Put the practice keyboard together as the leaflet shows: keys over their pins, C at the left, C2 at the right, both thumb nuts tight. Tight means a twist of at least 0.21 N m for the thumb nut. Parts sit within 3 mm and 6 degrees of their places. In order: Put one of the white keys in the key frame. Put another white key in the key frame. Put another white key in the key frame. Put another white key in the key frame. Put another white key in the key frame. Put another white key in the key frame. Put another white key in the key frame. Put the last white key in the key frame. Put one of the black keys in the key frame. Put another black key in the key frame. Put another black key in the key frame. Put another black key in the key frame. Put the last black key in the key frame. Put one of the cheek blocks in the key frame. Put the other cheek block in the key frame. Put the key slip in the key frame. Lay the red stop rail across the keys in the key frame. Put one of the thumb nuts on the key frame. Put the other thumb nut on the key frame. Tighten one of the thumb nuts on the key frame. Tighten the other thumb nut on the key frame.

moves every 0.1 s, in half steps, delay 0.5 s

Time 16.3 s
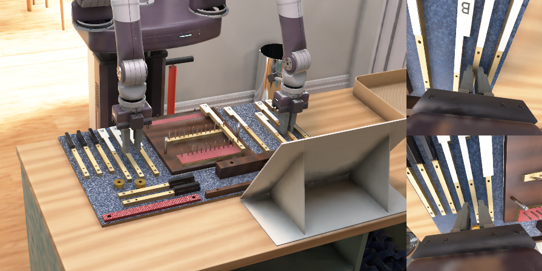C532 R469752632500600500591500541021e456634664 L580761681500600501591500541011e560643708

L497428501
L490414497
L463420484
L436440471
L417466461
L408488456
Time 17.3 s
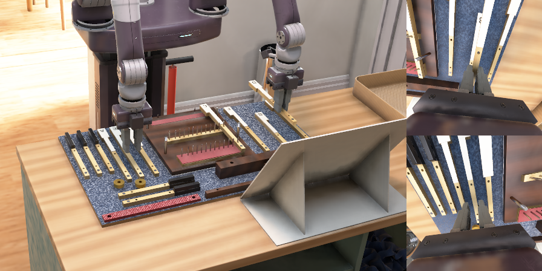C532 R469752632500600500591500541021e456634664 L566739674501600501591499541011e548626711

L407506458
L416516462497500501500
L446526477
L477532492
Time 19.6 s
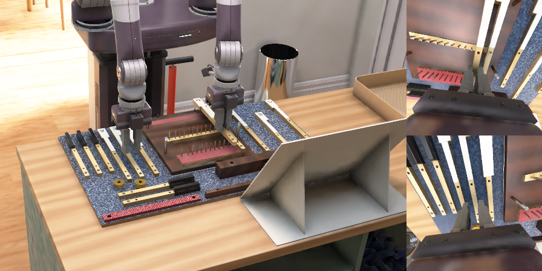C532 R469752631500600500591500541021e456634664 L530748657500600499591500542011e526635698

L499510502
L501508503
L501508503
L501506503
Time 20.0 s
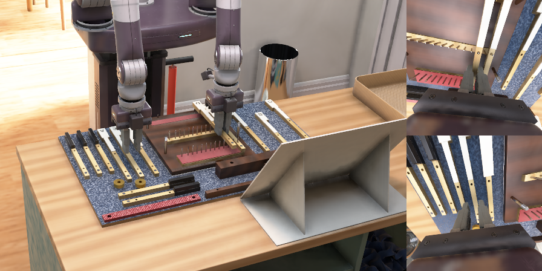C532 R469752631500600500591500541021e456634664 L530751657500600499591500542011e526636697

hold
hold
R501500503
R502512501
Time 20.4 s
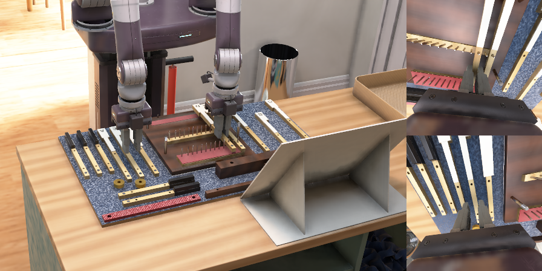C532 R469752631500600500591500541021e456634664 L530753657500600499591500542011e526638696

R503526499
R503534499 L499500502
R502534501
R501526503
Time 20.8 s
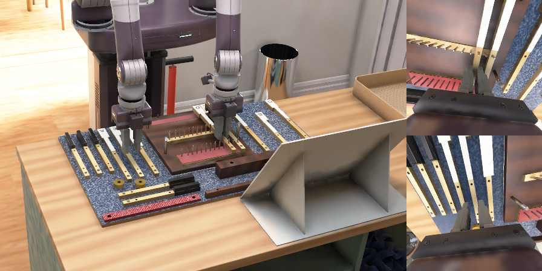C532 R469752631500600500591500541021e456634664 L530754657500600499591500542011e526639696

R501516503
hold
R499500502
R499498502500500500478 L501498503499500502510
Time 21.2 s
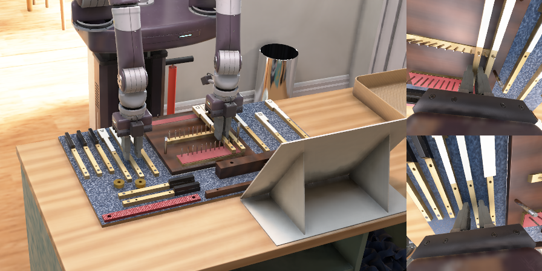C532 R469759631500600501591500541021e458640661 L530754657500600499591500541011e526639696

L501498503499500502507
hold
hold
L499498502
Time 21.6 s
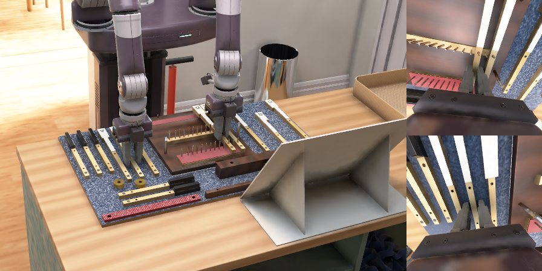C532 R469762631500600500591500541021e458642660 L530754657500600499591500542011e526639696

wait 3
R499480502 L501482503
R499458502 L503460504
R501434503 L511438513
R506416506 L525430525
R526416515 L547444542
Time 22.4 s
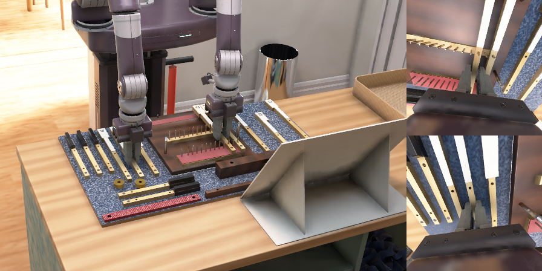C532 R469762631500600501591500541011e458642660 L530754657499600499591501542018e526639696

R548428524 L567464560
R574458532 L579478569503500499500
R589484538 L579484571503500499503
R594496541 L578484570
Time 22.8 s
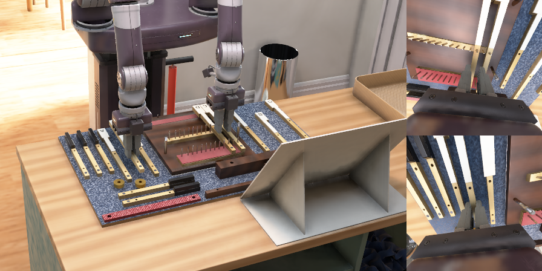C532 R469751631500600500591500541011e456632665 L532744658499600499591501541018e527629702

R592500544 L578484570
R592500544 L577484572
R591500541 L577482572
R591500541 L574484568
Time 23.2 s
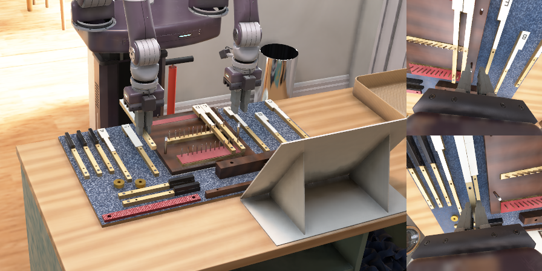C532 R484739637499600500591501541011e463626673 L549737673499600499591501541021e536622711

R591502541 L566486562
R585510540 L552488547
R572520535 L534492533
R543528521 L516494516
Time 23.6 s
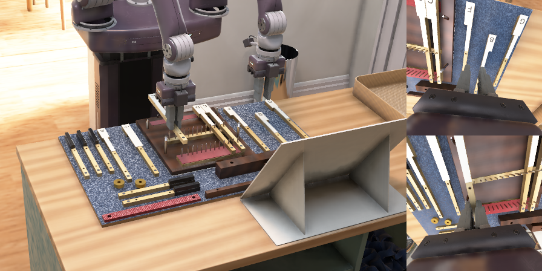C532 R501739645499600500591501541011e474628678 L563734686499600499591501541021e546618721

R516532509 L503496506
R501522503
hold
hold
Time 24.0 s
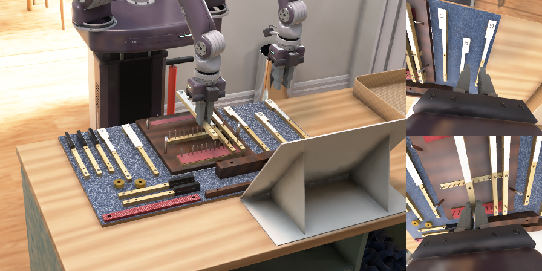C532 R520741653499600500591501541011e485634683 L577731698499600499591501541021e551616727

hold
hold
hold
hold
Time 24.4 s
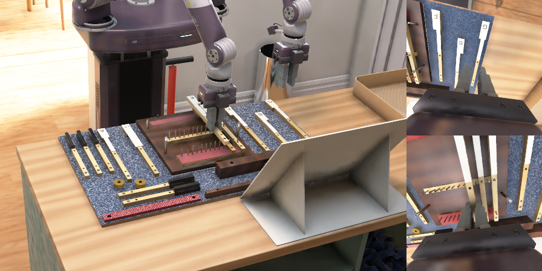C532 R524746654500600501591500541011e487637683 L578731699500600500591500541021e551616728

hold
R497498501 L497498501
R496498500
hold
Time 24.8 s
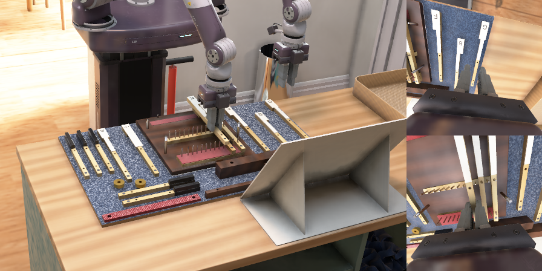C532 R524746655500600501591500541011e487637683 L578731699500600500591500541021e552616728

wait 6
R495498502
R495500502
R496504503
R496508503
R497510501
R497510501
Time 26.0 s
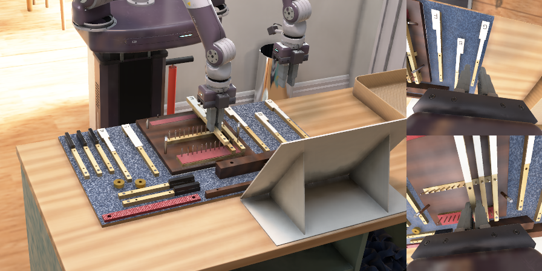C532 R524746654500600501591500541011e487637683 L578731699500600500591500541021e552616728

R497510501
R497510501
R497510501
R497508501
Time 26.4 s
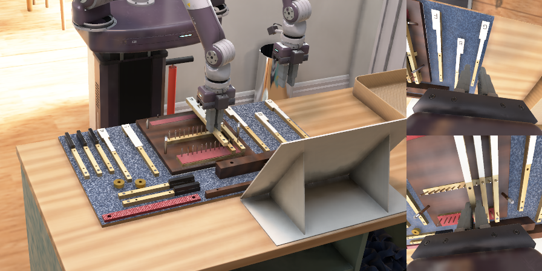C532 R524748655500600501591500541011e487638682 L578731699500600500591500541021e552616728

R497508501
R496510503
R496510503
R499508502
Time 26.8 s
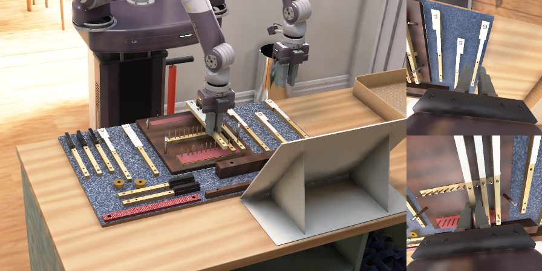C532 R524751654500600501591500541011e488640682 L578731699500600500591500541021e552616728

R499508502
R497504501
hold
R497498501
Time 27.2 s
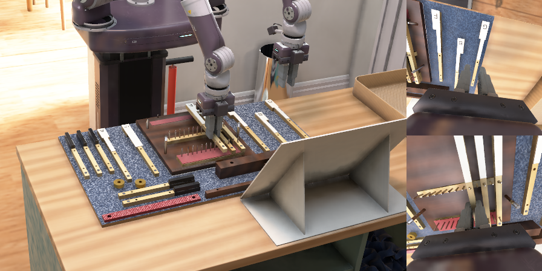C532 R523753655500600501591500541011e488642681 L578731699500600500591500541021e552616728

hold
R497498501498500499510
R497498501498500499507
hold
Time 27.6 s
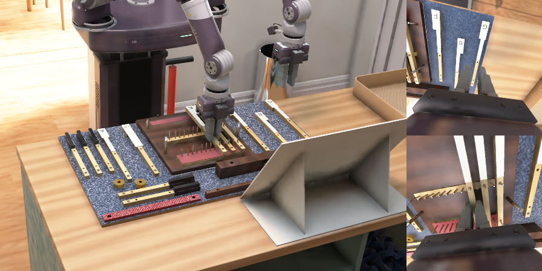C532 R524755655500600501591500541011e489643681 L578731699500600500591500541021e552616728

hold
R497496501 L496498498
R497480501 L488502489
R496462500 L478506474
R485440494 L464510457
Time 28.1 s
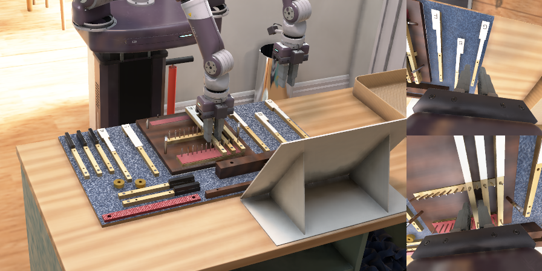C532 R524755655500600500591500541018e489643681 L578731699500600500591500541021e552616728

R470430488 L452514442
R440450476 L445516431
R415478464502500501500 L442522427500502500500
R401494459 L442532427
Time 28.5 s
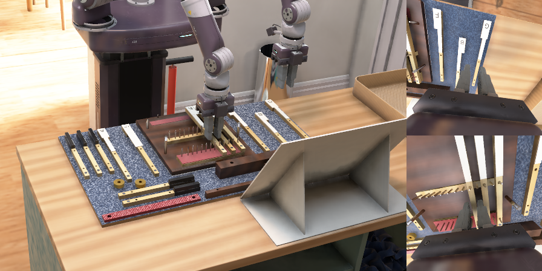C532 R523751655500600500591500541018e488640682 L576732696500600500591500541021e551617725

R400498458502500501503 L445540433
R401500459 L458550452
R401500459 L474556469
R400500461 L487548486
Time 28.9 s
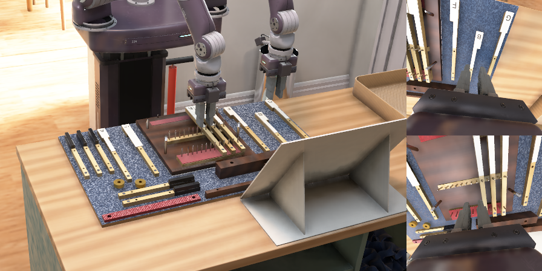C532 R512741649501600500591499541018e479630680 L565736682500600501591500541021e545622715

R400500461 L496532498
R401506459 L498518504
R403514460 L498510503
R416532465 L499504502
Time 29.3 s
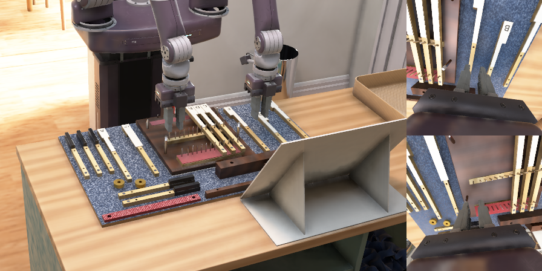C532 R491741640501600501591499541021e467627674 L556747670500600501591500541021e542631705

R435546473
R462544486
R486534497
R496522503
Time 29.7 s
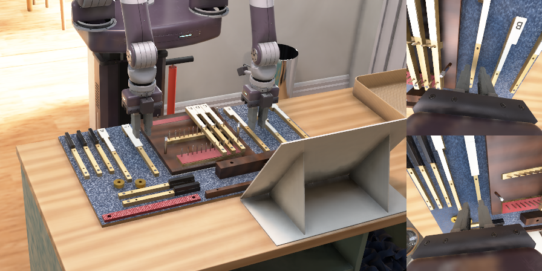C532 R468743630501600501591498541021e455627668 L556752670500600500591500541021e543635703

R499512502
R499506502
hold
hold
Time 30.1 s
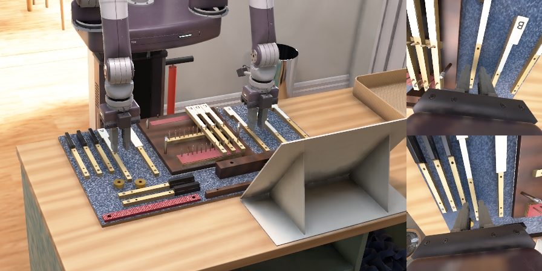C532 R461751628501600501591499541021e451634662 L556752670500600500591500541021e543635703

hold
hold
hold
R501498503
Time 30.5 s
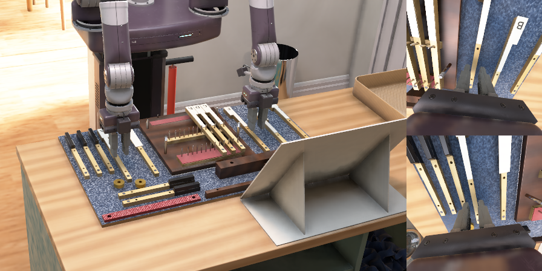C532 R461753628500600501591499541021e451636661 L556752670500600500591500541021e543635703

hold
R501498503
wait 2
L502512501
L502526501500498500500
L499532502
L498530504
L499522502
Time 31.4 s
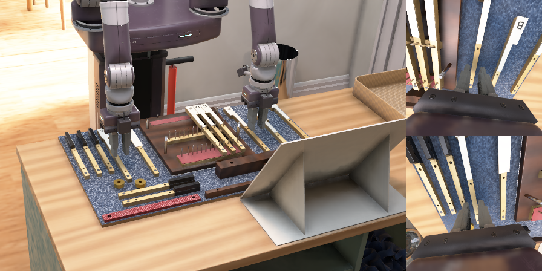C532 R462753628500600501591499541021e451635661 L556752670500600500591500541021e543635703

L501514503
hold
L499502502
hold
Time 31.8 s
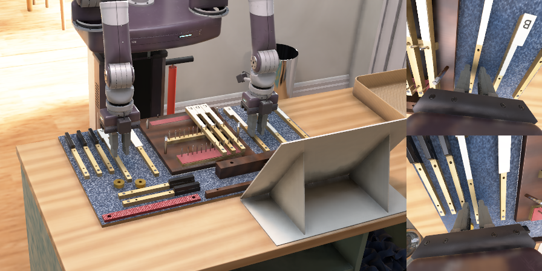C532 R462753628500600501591499541021e451635661 L556759670500600500591500542021e544640701

L499498502498500499479
hold
hold
hold
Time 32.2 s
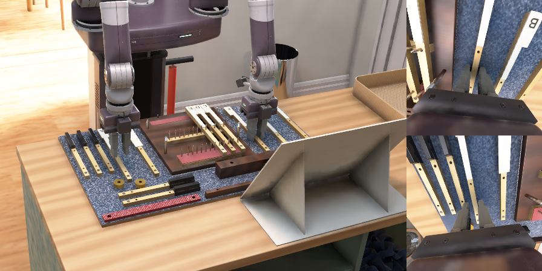C532 R462753628500600501591499541021e451635661 L556761670500600500591500542021e544642700

hold
hold
L501480503
L499458502
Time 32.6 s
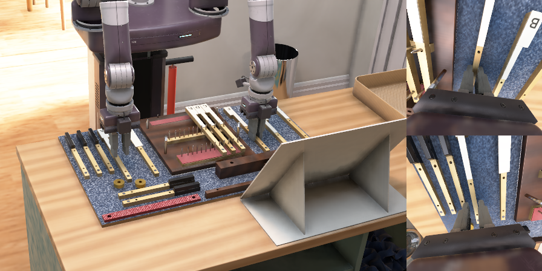C532 R462753628500600501591499541021e451635661 L556761670500600500591500541011e544642700

L497434501
L494420499
L473420487
L449432476
L427460467
L415486460
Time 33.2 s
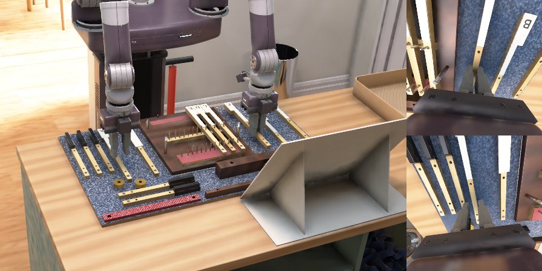C532 R462753628500600501591499541021e451635661 L556753670500600499591500542011e543636703

L410498457
L411502458
R501498503 L414508462
L424516467
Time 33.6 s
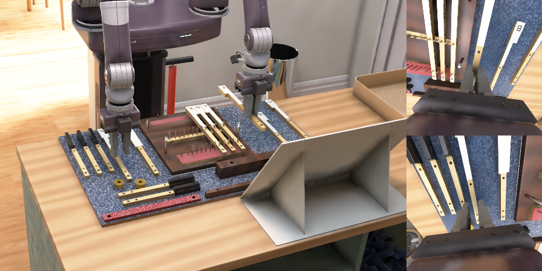C532 R462753628500600501591499541021e451636661 L546739665501600500591500542011e534627706

L454526479
L482530492
L496520500
hold
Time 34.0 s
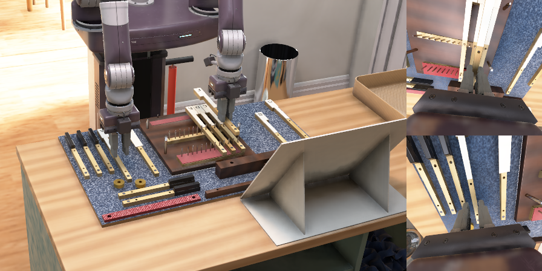C532 R462753628500600501591499541021e451635661 L527740655501600500591499542011e523630701

hold
hold
hold
hold
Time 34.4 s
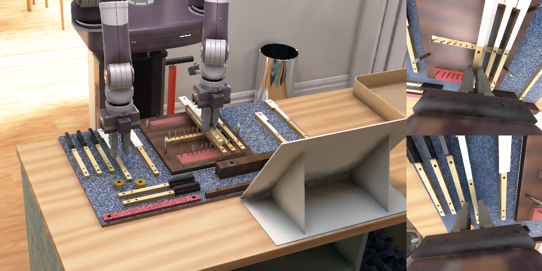C532 R462753628500600501591499541021e451636661 L521746652500600500591500541011e520635697

hold
hold
hold
hold
L501498503
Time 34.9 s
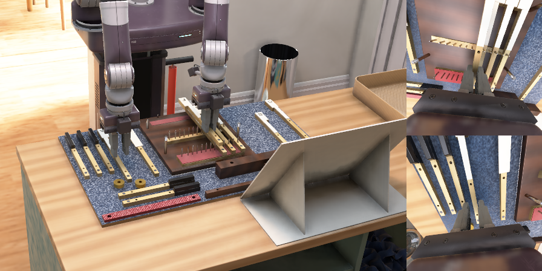C532 R462753628500600501591499541021e451636661 L521746652500600500591500541011e520635697

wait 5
L501498503
L501498503499500502500
L501500503
L501506503
L501510503
L501510503
L501508503
L501508503
L501510503
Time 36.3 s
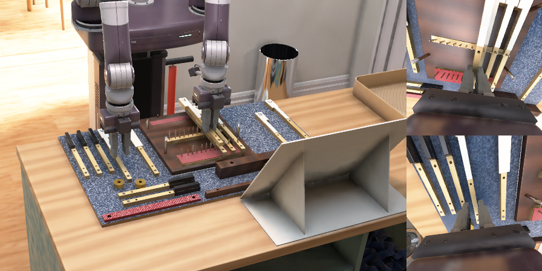C532 R462753628500600501591499541021e451636661 L521746652499600499591501542011e520635697

L499510502
L501508503
L501510503
L501510503
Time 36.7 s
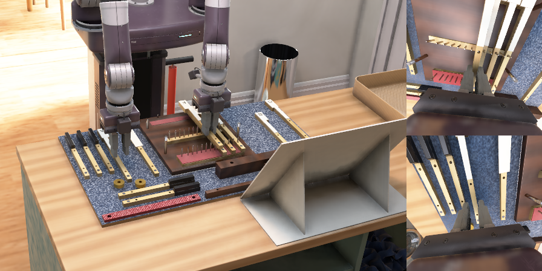C532 R462753628500600501591499541021e451636661 L521748652499600499591501542011e520637696

hold
L501500503
hold
hold
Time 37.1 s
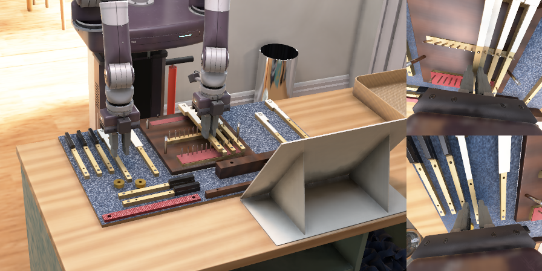C532 R462753628500600501591499541021e451636661 L521751652499600499591501542011e520639695

L501498503500500500510
L501498503500500500507
hold
hold
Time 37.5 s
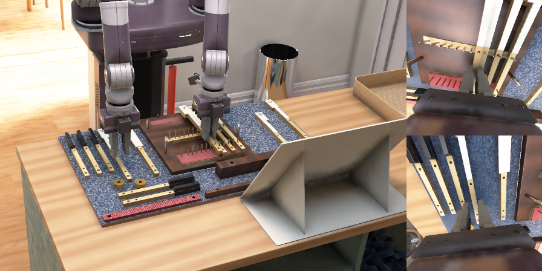C532 R461753628500600501591499541021e451635661 L521752652499600499591501541011e520640695

L499492502
L499474502
L510454508
L532444517
L558448527
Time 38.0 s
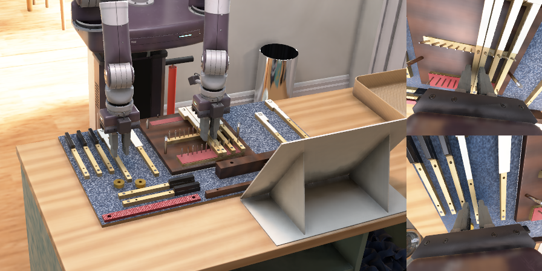C532 R462753628500600501591499541021e451636661 L521752652499600499591501541018e520640695

L582470541
L596490549
L600500551
L600500551503500499503
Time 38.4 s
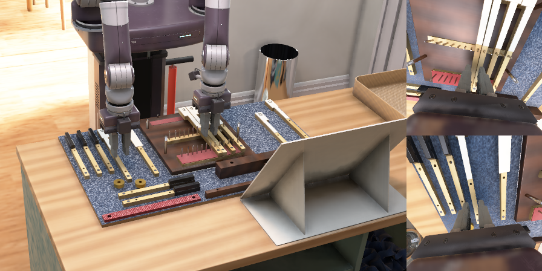C532 R461753628500600501591499541021e451636661 L523746653499600499591501541018e522633699

L600500551
L600500551
L600500551
L600502551
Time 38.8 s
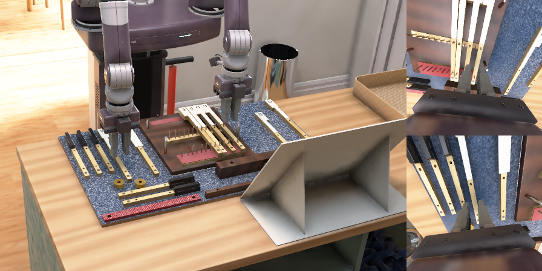C532 R462753628500600501591499541021e451636661 L543740663499600499591502541018e533628705

L601508549502500496500
L595516548
L581534543
L562544532
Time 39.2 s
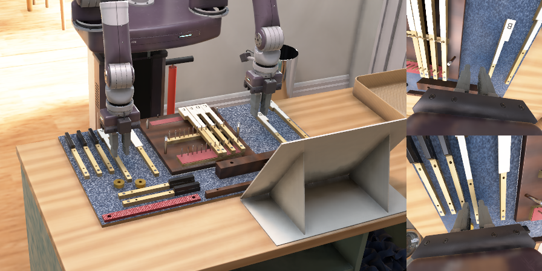C532 R462753628500600501591499541021e451636661 L562740672499600500591501541021e546627710

L533540518
L511530509
L500520504
L498512504
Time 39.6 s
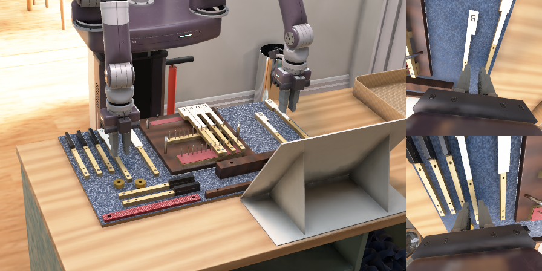C532 R462753628500600501591499541021e451636661 L583743682499600500591501541021e559632715

hold
hold
hold
hold
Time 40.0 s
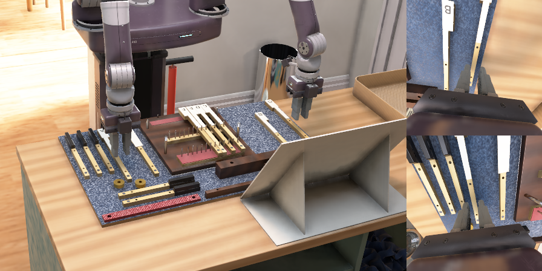C532 R462753628500600501591499541021e451635661 L589751685500600501591500541021e563637714

hold
L497498501
hold
hold
L497512501
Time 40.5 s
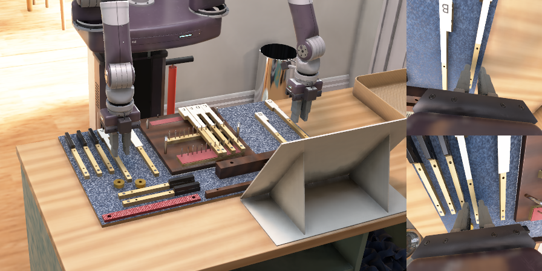C532 R462753628500600501591499541021e451636661 L589753685500600501591500541021e563638714

L496524500497500501500
L498530499
L500528500
L498522504
L499514502
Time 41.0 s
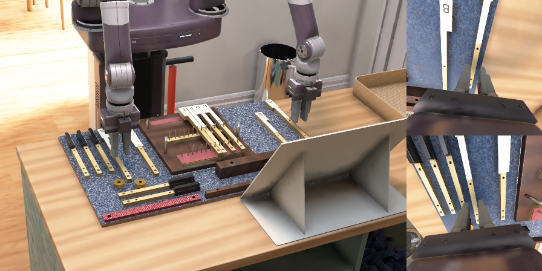C532 R462753628500600501591499541021e451636661 L589754685500600501591500541021e563638714

hold
hold
L496498503500500500479
hold
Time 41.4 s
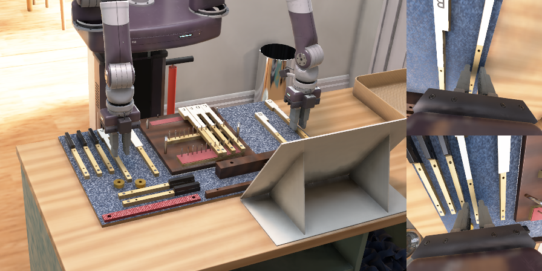C532 R462753628500600501591499541021e451636661 L589760685500600500591501541021e565643712

L499498502
hold
hold
hold
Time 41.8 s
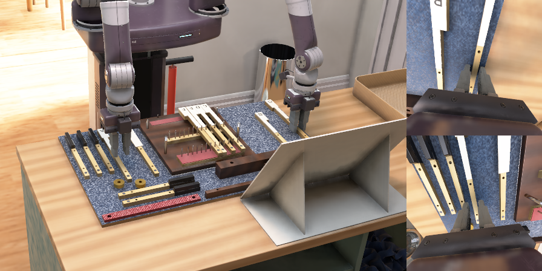C532 R462753628500600501591499541021e451635661 L589761685500600500591501541011e565644712

L499476502
L497452501
L496426500
L487412495
L460420482
L431442468
